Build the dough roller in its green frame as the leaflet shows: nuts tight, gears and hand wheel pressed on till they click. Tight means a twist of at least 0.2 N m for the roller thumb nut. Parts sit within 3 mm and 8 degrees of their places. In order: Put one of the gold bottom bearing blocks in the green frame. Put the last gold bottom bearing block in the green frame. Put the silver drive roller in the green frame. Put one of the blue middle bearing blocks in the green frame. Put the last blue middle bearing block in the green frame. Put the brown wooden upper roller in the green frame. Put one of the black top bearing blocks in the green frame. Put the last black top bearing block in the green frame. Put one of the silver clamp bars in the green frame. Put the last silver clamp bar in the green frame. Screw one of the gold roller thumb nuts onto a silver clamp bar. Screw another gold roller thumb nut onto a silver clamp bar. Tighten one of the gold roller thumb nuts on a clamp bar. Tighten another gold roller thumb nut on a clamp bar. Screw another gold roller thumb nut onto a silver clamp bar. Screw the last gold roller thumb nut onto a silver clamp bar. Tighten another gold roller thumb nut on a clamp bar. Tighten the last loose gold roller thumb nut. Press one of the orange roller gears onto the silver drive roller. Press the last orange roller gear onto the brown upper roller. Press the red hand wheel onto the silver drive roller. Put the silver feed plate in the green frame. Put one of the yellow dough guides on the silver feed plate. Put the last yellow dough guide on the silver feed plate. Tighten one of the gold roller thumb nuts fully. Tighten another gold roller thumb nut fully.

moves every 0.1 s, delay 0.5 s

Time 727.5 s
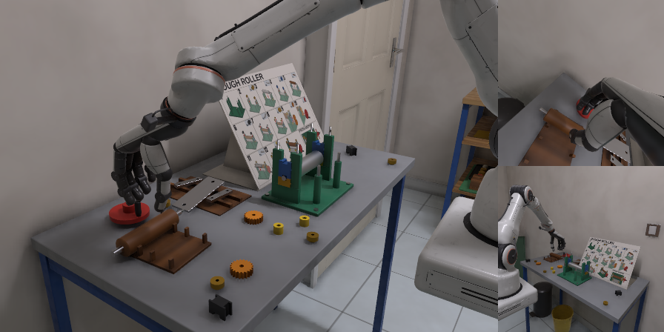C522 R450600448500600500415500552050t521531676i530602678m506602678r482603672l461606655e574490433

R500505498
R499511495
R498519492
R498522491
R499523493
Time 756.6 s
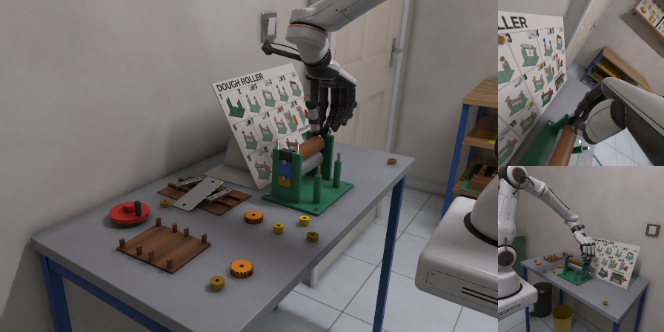C522 R548584528501600503558497581014t521549676i530584678m506584678r482579673l461581655e609476443

Ri500502500m500501500r500502500l500502500
Rt500499500i500502500m500502500r500503500l500503500
Rt500498500i500502500m500502500r500503500l500503500
Rt500496500i500503500m500504500r500504500l500503500
Rt500496500m500503500
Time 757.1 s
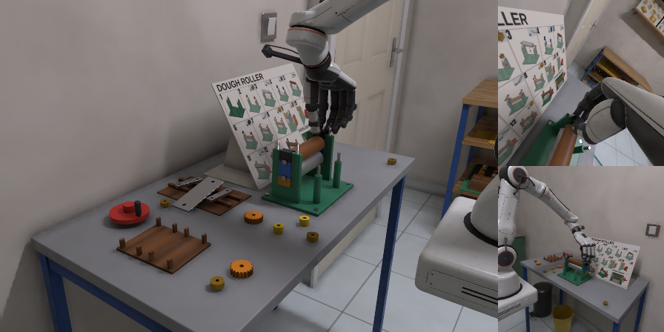C522 R548586529501600503558497581015t521548676i530584678m505585678r482579673l461581655e608476444

Rt500496500
R500496499l500501500
R500492499
R501488500t500500501i500501500r500503500l500505500
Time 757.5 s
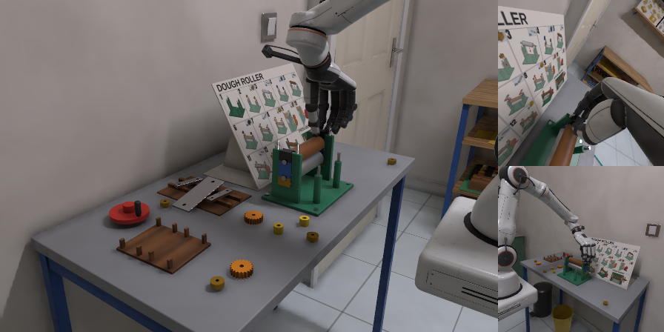C522 R548586529501600503558497581019t521547676i530587678m505587678r482582673l461585655e608476444

R501488500r500506500l500507500
R501491500
hold
hold
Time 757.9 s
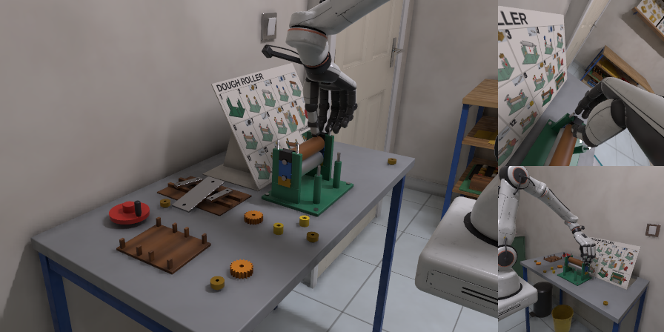C522 R548585528501600503558497581026t521543676i530589678m505590678r482585673l461586655e609476443

R501499500
Rt501498501i500504501m500499499
Rt500484503i498519503m501487488r501493496l501498500
Rt500465503i495537503m502474464r502473475l505480491
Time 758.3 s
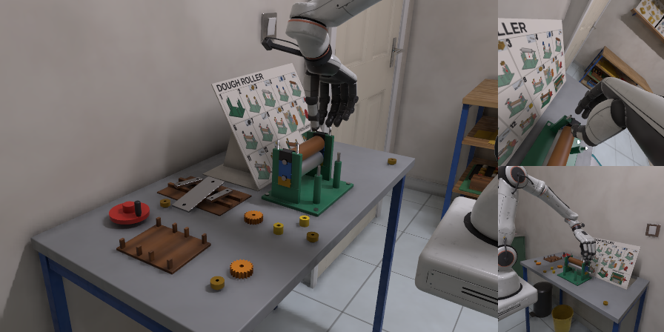C522 R548581528501600503558497581026t521543677i530590678m505590678r482590673l461593655e610475442

Rt500453499i494543499m503477446r503465447l510462466
Rt501461496i494537494m502490448r503476437l508467445
Rt500476495m501498468r501496455l502487447
Rt500489497r500505480l500500468
Rm500499495r500501495l501500490
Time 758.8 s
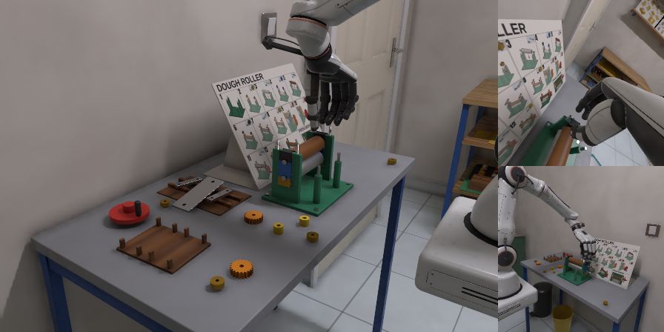C522 R548581528501600503558497581045t521526680i528612682m507573661r483578664l463587653e610475442

Rr500500497l501500497
Rr500500497l500500497
Rr500500497l500500498
Rr500500497l500500498
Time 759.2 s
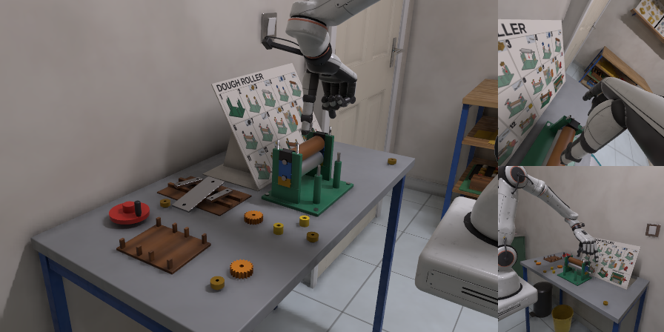C522 R548581528501600503558497581098t521486675i522648676m508562608r486557599l469555590e610475442

hold
hold
hold
hold
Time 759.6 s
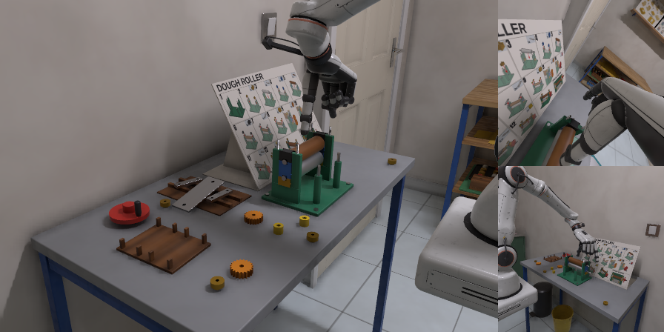C522 R548581528501600503558497581100t521484675i522648676m508562606r486557595l470555585e610475442

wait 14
R492500496t500509502i499489502
R481501492t500515502i499484502
R468503487t500516501i500484501
R459505483499499499500t500511500i500488500
R453505481498499500500t500510500i500489500
R451506480t500505500i500495500
R452508478t500504500i500496500
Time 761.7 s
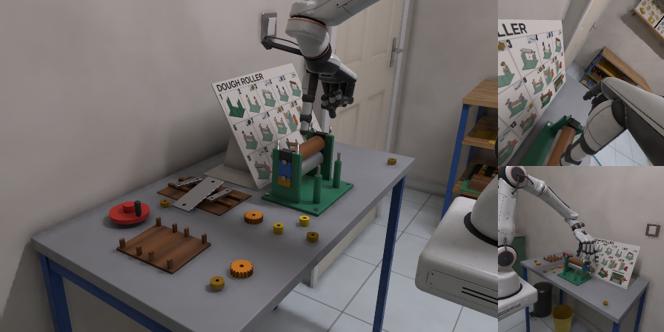C522 R546581527501600503558497581091t521489676i521641678m508562606r486557594l470555585e608476443

R454511476499500501500t500503500i500498500
R456515475498501501500t500503500
R458519473499502502500t500499500
R461523471499503503500t500504500i500494500m500500498r500500499l500500499
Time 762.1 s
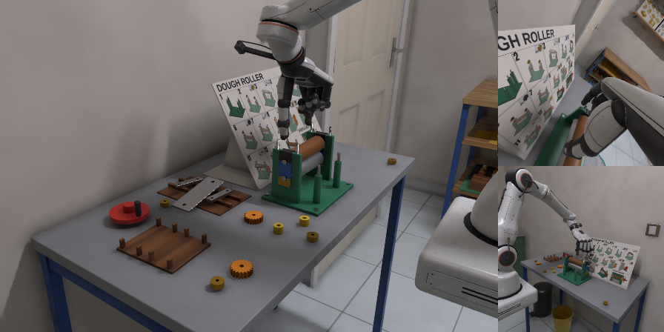C522 R527583520502600502558497582066t521506677i521624678m508562606r486557594l470555585e594480446

R466526470500503503500t500501500i500499500m500500499r500499500l501500500
R470528470500504503500t500504500i500497500r500500499
R474528471500504503500t500501500i500503500m500500501r500500501l500500501
R481522478500503502500
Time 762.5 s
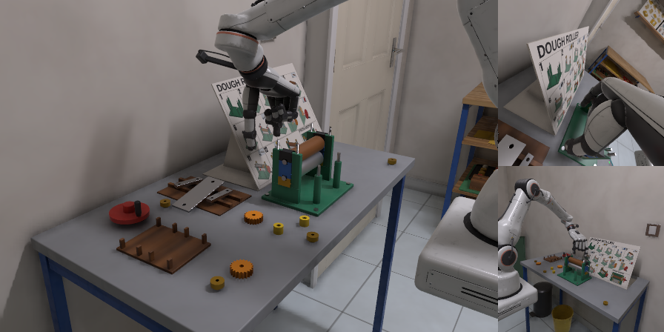C522 R507589510502600501559498581061t521509677i521621678m508562606r486557594l470555585e579488447

R488514486
R495506494499501502500
R499502498r500500499l501500500
hold
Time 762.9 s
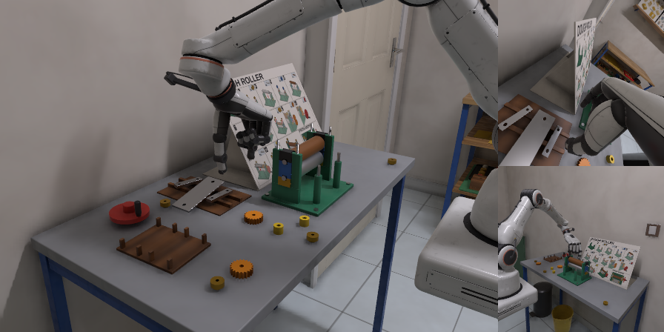C522 R492601497500600502564499577057t521512677i521618678m509562605r486557594l470555584e566498444

R501500500
hold
R501499500
hold
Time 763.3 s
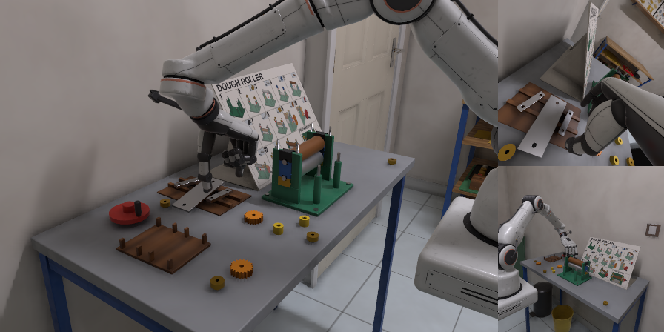C522 R487607492498600503566499575058t521512677i521621678m508562606r486557594l469555585e563501443

hold
hold
hold
R501499501
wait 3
R498505504499500499500
R495511508498499498500
R495516509498499498500
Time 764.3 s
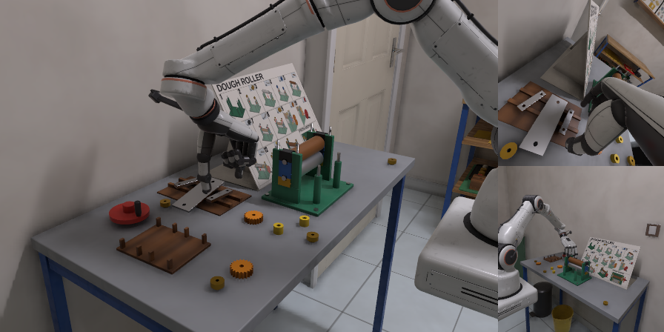C522 R486607492498600502566500575058t521512677i521621678m508562606r486557594l470555585e563501443

R496517507499500499500
R498517503
R500515501500500500500
R501508500
R501502500
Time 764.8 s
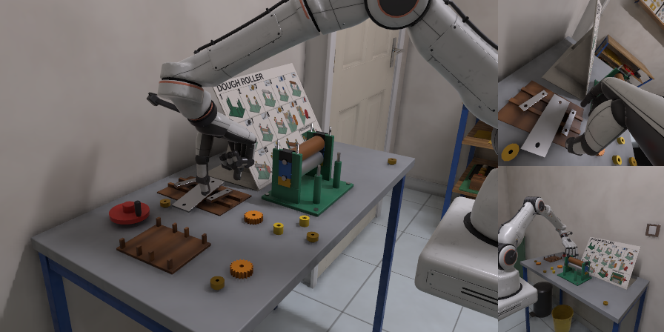C522 R485610494500600500565500576058t521512677i521621678m508562606r486557594l470555585e559505445

hold
hold
hold
Rt500504500i500495500
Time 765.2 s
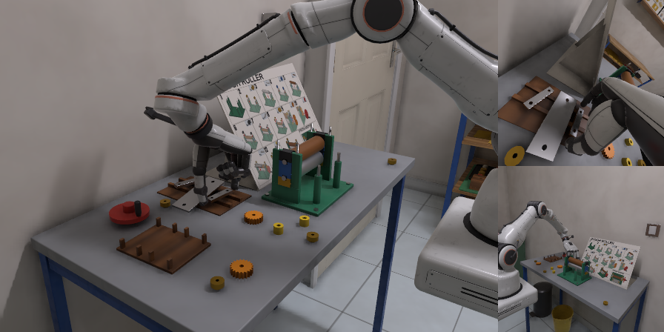C522 R484618495502600499565500576058t521512677i521621678m508562606r486557594l470555585e556509446

hold
Rt500504500i500495500
Rt500504500i500495500
Rt500504500i500495500
Rt500504500i500495500
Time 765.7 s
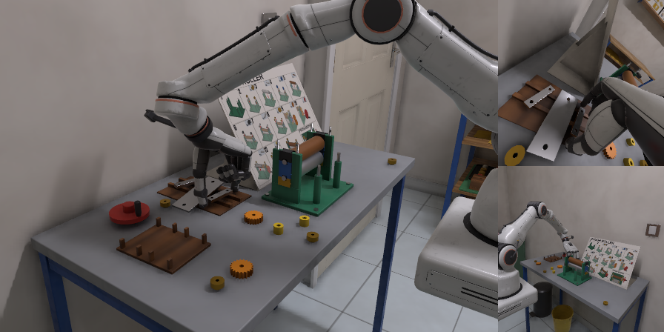C522 R484618495501600499565500576057t521513677i521620678m508562606r486557594l470555585e557509446

Rt500500499i500499500
Rt500505499i501495499m500500498r500500498l500500499
Rt500510499i501490499m500499495r500500496l501500496
Rt500513499i501488499r500500496
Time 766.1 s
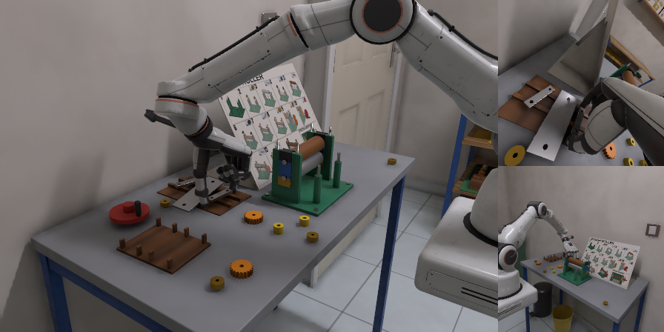C522 R484618495501600499565500576048t522518677i521613678m508562606r486557594l470555585e557509446

Rm500500495r500500496l501501496
Rt501514499i501487499m501500495r500500496l501501496
Rr500500496
Rm500500496r500501496l500501497
Rm500500496r500501496l500501497
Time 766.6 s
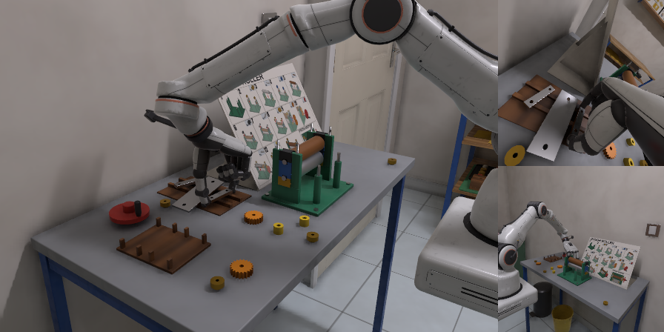C522 R484618495501600499565500576046t521519676i522611678m509561601r486557590l470555581e557509446

hold
Rm500501496r499501497l500501497
hold
Rm500501497r499502498l500501498
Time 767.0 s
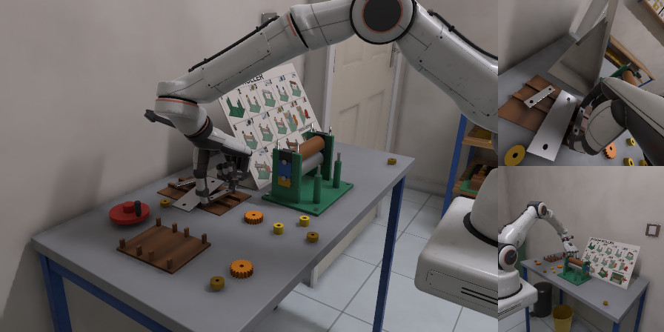C522 R484618495501600499565500576046t521519676i522611678m509561596r486557585l470557577e557509446

R501496500m500502498r500502498l500501499
R501491500
R503485500500502500500r500502499
R506481499500505500500
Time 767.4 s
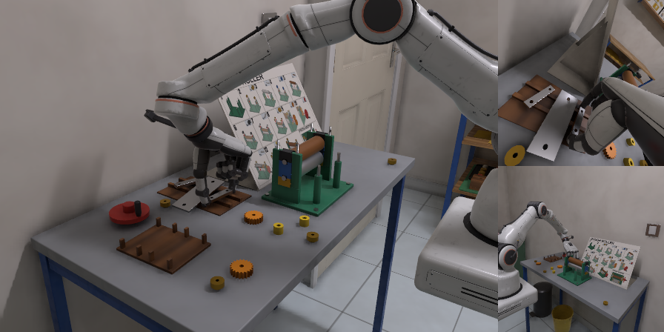C522 R484618495501600499565500576046t521519676i522611678m509562591r486558582l469558574e557509446

R511477497500510500500
R515474495500515499500
R517471495500517499500
R518471495500518499500
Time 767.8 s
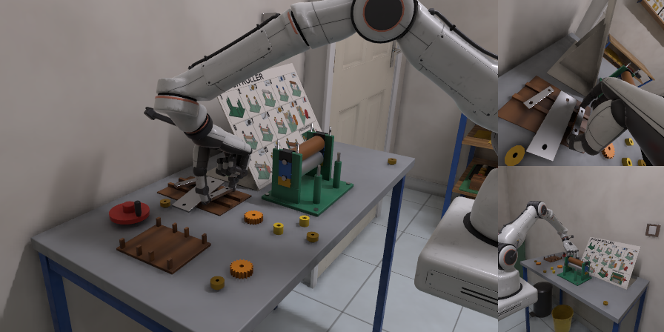C522 R484615495501600499566500575047t521519676i522611678m509564589r486560580l469559573e557508446

R519470495499519499500
R519470495499519498500
R519472495500518498500
R518472495500519498500
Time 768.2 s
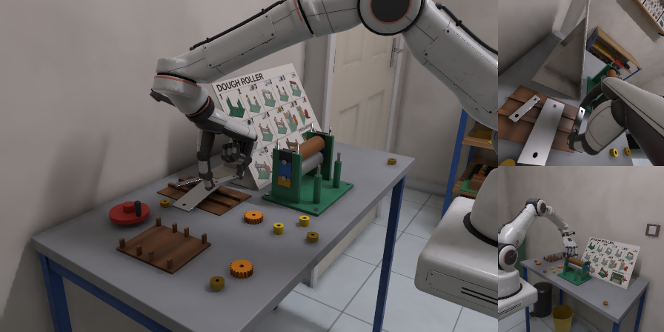C522 R489604493501600500579499561047t521519676i522611678m509564589r486561580l469559573e560505446

R519474496500519499500
R519477498499518499500
R519480499499518499500
R519483500500519498500
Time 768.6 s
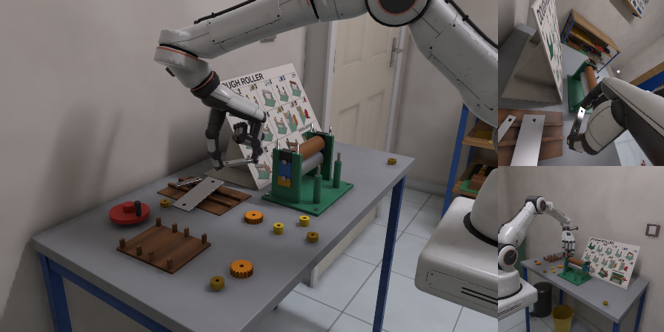C522 R497591490502600500593499537047t521519676i522611678m509564589r486561580l469559573e563501448

R519487501500519498500
R519490503500518499500
R520494505500518500500
R521496506500519500500
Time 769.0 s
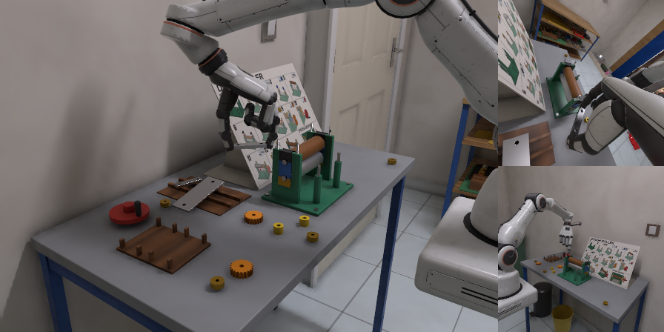C522 R504581489502600499599498510047t521519676i522611678m509564589r486561580l469559573e567498450

R521497506500518500500
R520498506500518500500
R519498506500518500500
R519498506500518500500
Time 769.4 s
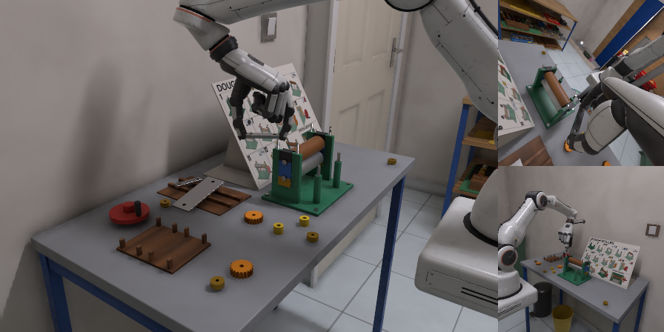C522 R512577490502600500598498482047t521519676i522611678m509564589r486561580l469559573e571496453

R516500505500515500500t502513499
R511506503499509500500
R506508501499504500500
R503505500
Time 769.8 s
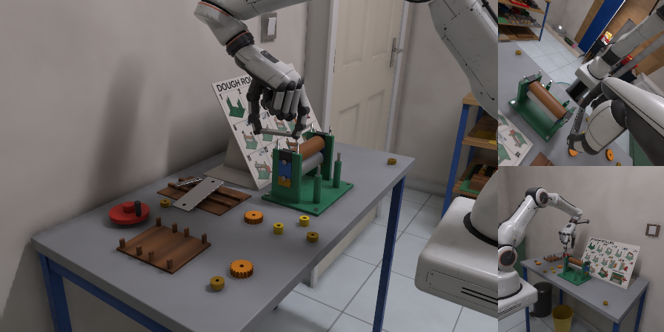C522 R520576492502600500590499455047t521519676i522611678m509564589r486561580l469559573e577492456

R502501500
R502500500500500500500
hold
hold
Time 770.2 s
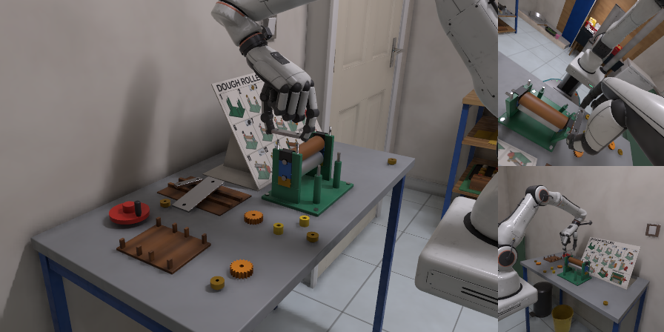C522 R524578494502600499581498442047t522519676i522611678m509564589r486561580l469559573e580491458

hold
R501501499499500501500
R501502498498500502500
R502504499
R502505500
R501507500
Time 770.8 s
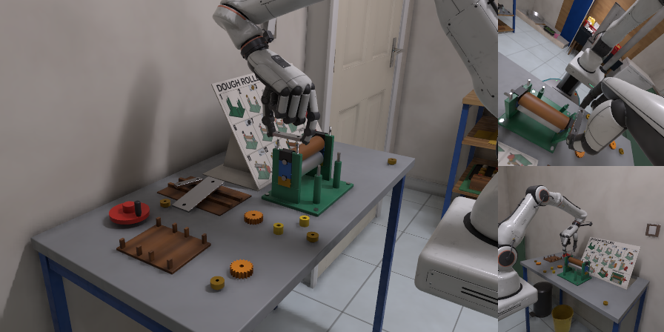C522 R525579494502600499581498442047t522519676i522611678m509564589r486561580l469559573e580491458

R501507500
R501504500
R501501500500500501500
hold
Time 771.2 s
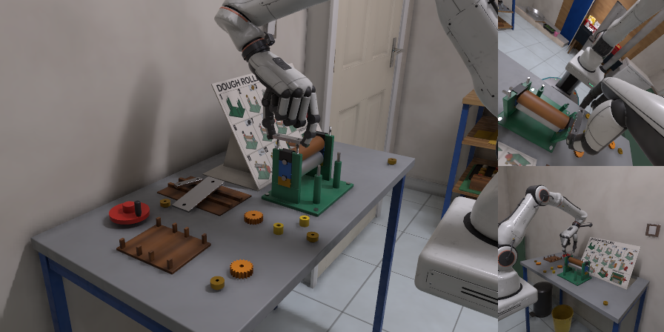C522 R525581493500600498581498442047t522519676i522611678m509564589r486561580l469559573e580491458

hold
R502502500
R502505500
R501507500
